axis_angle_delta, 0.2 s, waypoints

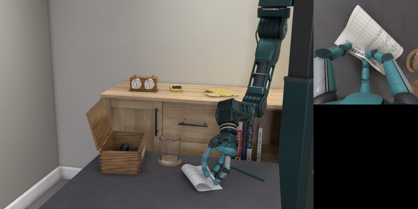R -63 522 18, 17 41 -90, 95 -30 5, 25, tips 0 -46 152, 6 3 150, -8 5 153. Camera -918 1480 596, 74 -62 -25, -64 -77 0

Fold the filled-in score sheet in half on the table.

position: 0.0 0.1 -0.2; rotation: 0.27 -0.48 0.83 0.1; gripper: 1.0; thumb: 0.0 0.0 0.0; index: -0.4 -0.2 -0.2; middle: 1.1 -0.7 -0.7
